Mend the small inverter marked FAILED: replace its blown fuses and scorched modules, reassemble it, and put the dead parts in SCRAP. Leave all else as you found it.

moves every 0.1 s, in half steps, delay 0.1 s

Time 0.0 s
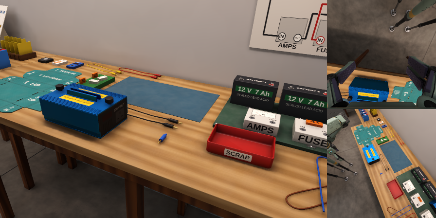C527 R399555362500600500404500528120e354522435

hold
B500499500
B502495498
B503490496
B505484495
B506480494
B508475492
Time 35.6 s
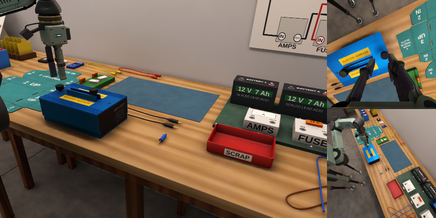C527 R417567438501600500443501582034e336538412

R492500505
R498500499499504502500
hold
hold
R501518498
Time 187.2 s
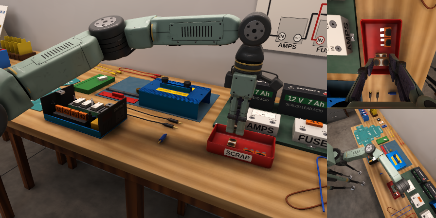C527 R552584392500600500458500409039e466535417

R502520501
R502538501
R502548501
R500546500
R498538499
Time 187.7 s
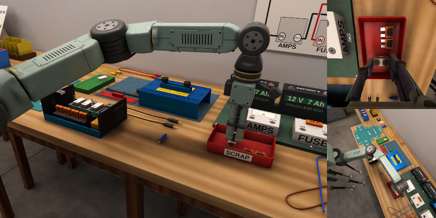C527 R552592392500600500458500409039e466539418

R500528500
R500520500
hold
hold
R500508500
R500498500
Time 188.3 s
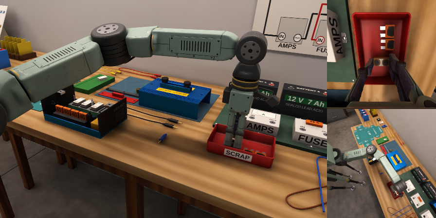C527 R552595392500600500458500409039e466540419

R500488500
R500478500
R500482500
hold
hold
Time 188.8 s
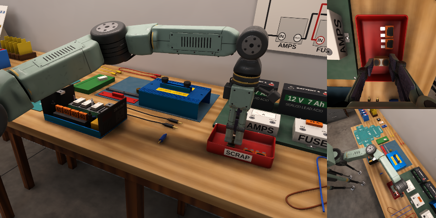C527 R552592392500600500458500409039e466539418

R478500505
R460502511
R460510511
R470520507
R483526504
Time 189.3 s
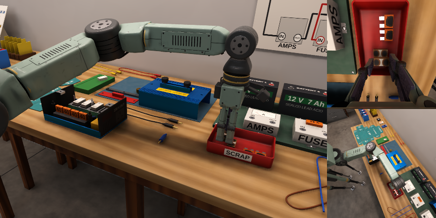C527 R545594394500600500458500409039e459538424

R493524503
R500514500
hold
R500500500
hold
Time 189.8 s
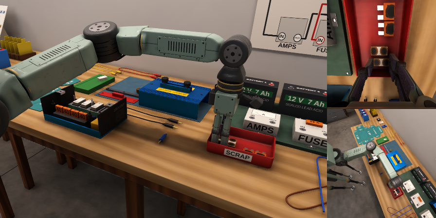C527 R544598395500600500458500409039e459540425

hold
hold
R500500500500500500510
R500500500500500500509
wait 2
R500482500
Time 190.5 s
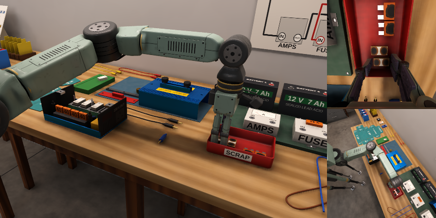C527 R544598395500600500458500409048e459540425

R500452500
R499416502
R495392504500502500500
R476398523500506500500
R445430555500508500500
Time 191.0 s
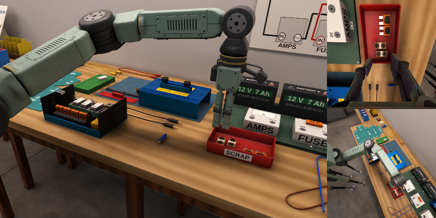C527 R542576397500600500456500410048e456530423

R420466580500508500500
R410488590500508500500
R410498590501508503500
R409502592501508503500
R408502593499508502500
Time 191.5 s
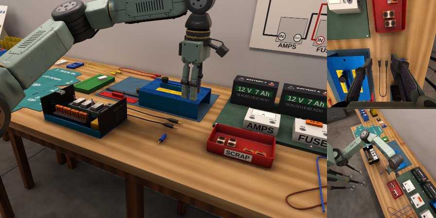C527 R521571418500600500450501413048e437528434

R410502590499508502500
R410502590499508502500
R408502593500506500500
R410500590502506501500
R410500590501508503500
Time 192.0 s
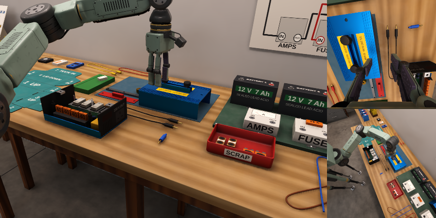C527 R494571446501600500444500417048e406532443

R410500590501508503500
R410500590500506500500
R412500589500506500500
R410502590502508501500
R411500588502508501500
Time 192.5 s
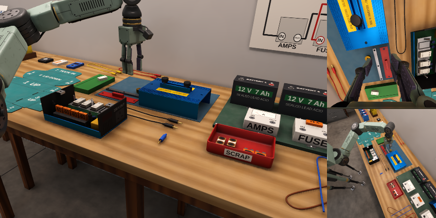C527 R469571472501600500438500422048e388536443

R411500588502506501500
R412500589501506503500e469486486
R411500591499508502500e478482486
R411506588502508501500e482500496
R416522584503508499500
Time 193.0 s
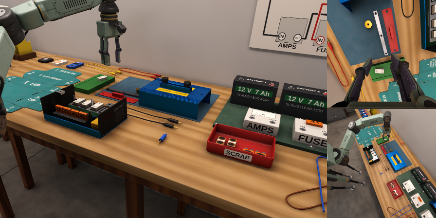C527 R445572497500600499432500426048e379535440

R430542572502508501503
R456562546502506501500
R479556522502506501500
R496528507
hold
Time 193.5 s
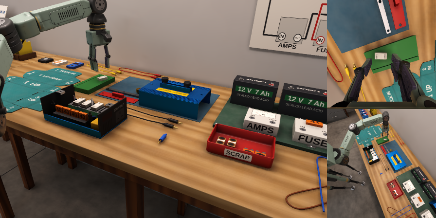C527 R434583508500600500428500430051e376542442

hold
hold
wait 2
R502518501
R503536502500498500500
R501542503
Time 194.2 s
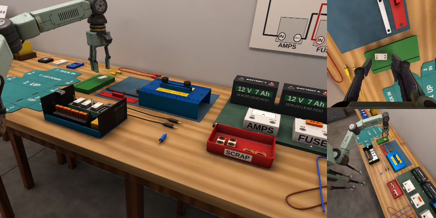C527 R434586508500600500428500430051e376544442

R500536500
R500528500
R500518500
R500508500
hold
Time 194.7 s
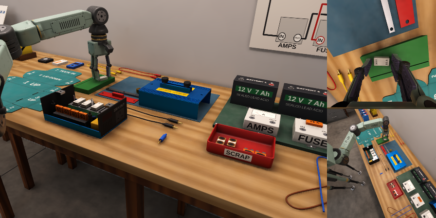C527 R435594509500600500429500430051e375547442

R500500500500500500460
R500500500500500500460
R500500500500500500460
R500500500500500500460
R500500500500500500490
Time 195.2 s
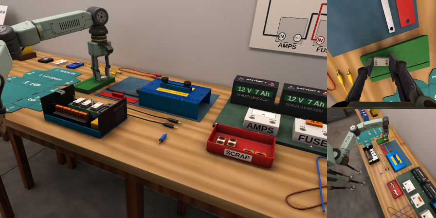C527 R435594509500600500429500430039e375547442

R500500500500500500490
R500500500500500500490
hold
hold
hold
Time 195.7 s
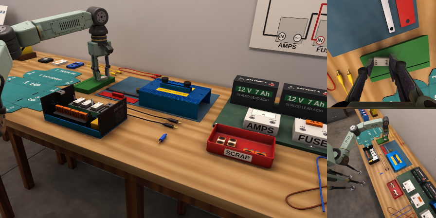C527 R435594509500600500429500430039e375547442

R500470500
R501438498500498500500
R504410490500494500500
R505400480500490500500
R516422444500488500500
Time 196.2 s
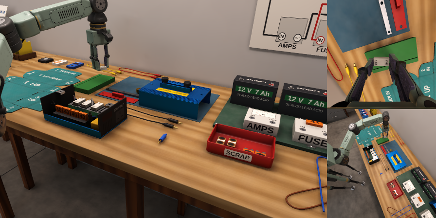C527 R435579507500600500431500428039e377541441

R526454408500488500500
R529480391498488499500
R532492386498488499500
R532500386497490501500
R533502382496490500500
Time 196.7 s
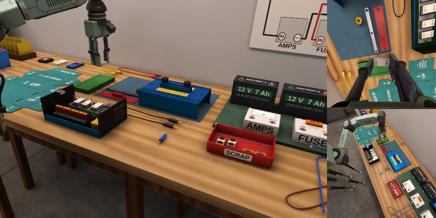C527 R442570481500600501440501420039e368533436

R532502383497490498500
R533502384498490499500
R532502386497490501500
R533504384496490500500
R532516386497488498500
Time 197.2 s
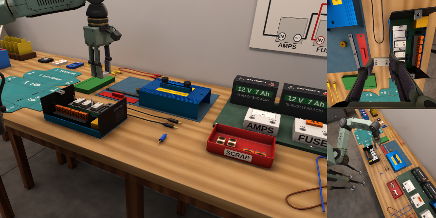C527 R451570446500600501448500414039e364528431

R531532392498488499500e511500505
R521550424498488499500e512528519
R513560456498490499500e508536521
R506542483
R503514495
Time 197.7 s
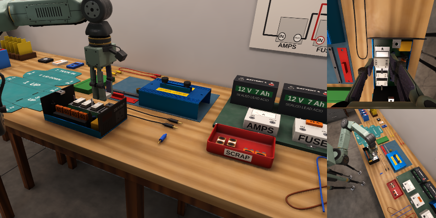C527 R455581429500600500457500410039e366531434

hold
R500500500
R500502500
R500518500
R500536500
R500536500
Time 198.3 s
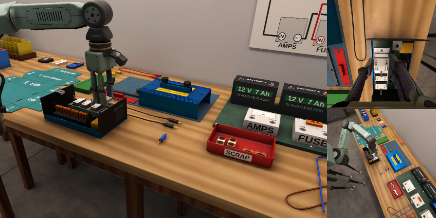C527 R456585428500600500456500410039e366533434

R500526500
R500520500
R500518500
hold
R500504500
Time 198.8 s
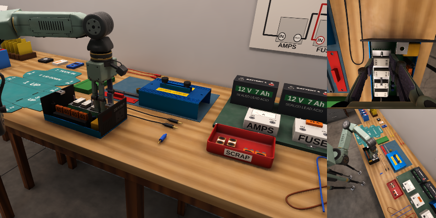C527 R455591428500600500456500410039e365535435

hold
hold
R500502500498500499510
hold
R500500500500500500500
hold
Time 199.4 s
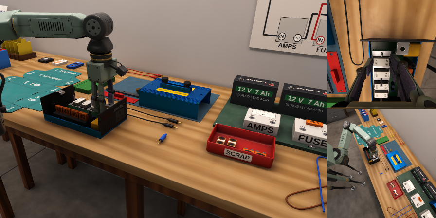C527 R455591428501600500456500410049e365536435

hold
hold
R500482500
R500448500
R501432522500500500496
R501442559
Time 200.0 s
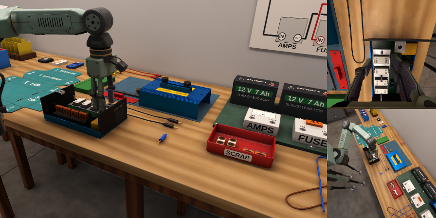C527 R456583429501600500456500410049e366532434

R504464594499500502491
R504488615
R505506625502500501491
R504520631
R503536610503500499492
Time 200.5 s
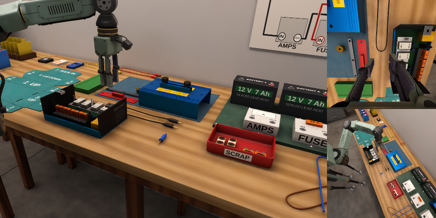C527 R457578457500600499456499410033e372535438

R502556577
R502552543
R500528516
hold
hold
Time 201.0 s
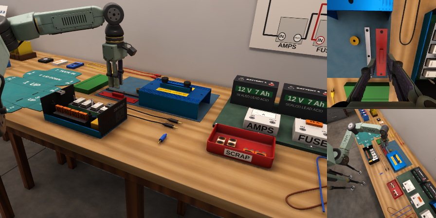C527 R458587471500600500456500410028e374540440

hold
R501520503500502500500
R501536503
R500542500
R500536500
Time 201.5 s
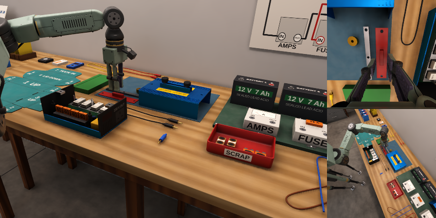C527 R458591472500600500455500411028e374542441

R500528500
R500518500
R500508500
R500502500
R500500500500500500472
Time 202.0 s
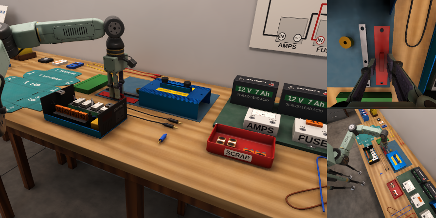C527 R458598472500600500455500410028e373545441

hold
hold
hold
hold
hold
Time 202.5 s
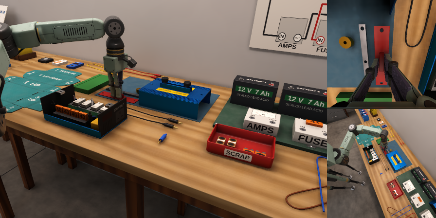C527 R458598472500600500455500411012e373545441

hold
hold
hold
hold
R500472500
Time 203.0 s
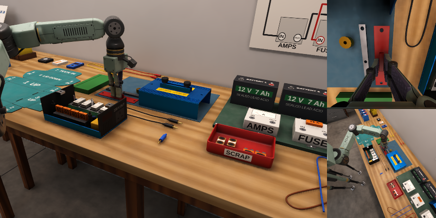C527 R458598472500600500455500411011e373545441

R499440497
R496414491
R489404479
R473426448
R455456416
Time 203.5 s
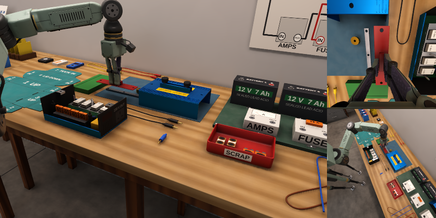C527 R456579468500600500455500410011e371535437

R446482401
R444496396
R445502394
R445502394
R446502397
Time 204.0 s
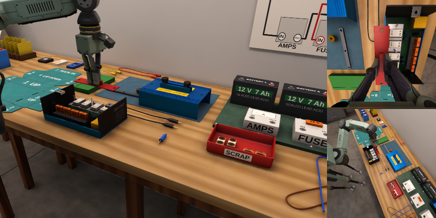C527 R441575441500600501455501411011e352533426

R450502401
R459502421
R471502444
R484502472
R496502491
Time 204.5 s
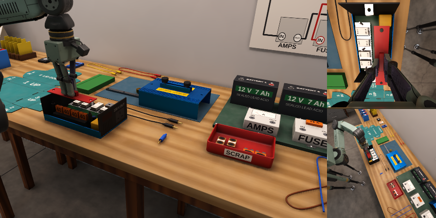C527 R430575421500600501455501411011e342535418

hold
hold
R500520500
R501538498500498500500
R501540498
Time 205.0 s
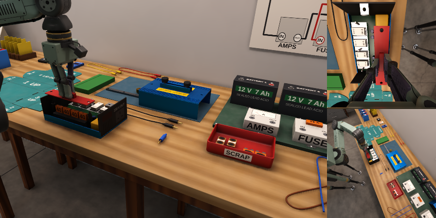C527 R430577420500600500455500410011e342535418

R500530500
R500522500
R500518500
hold
hold
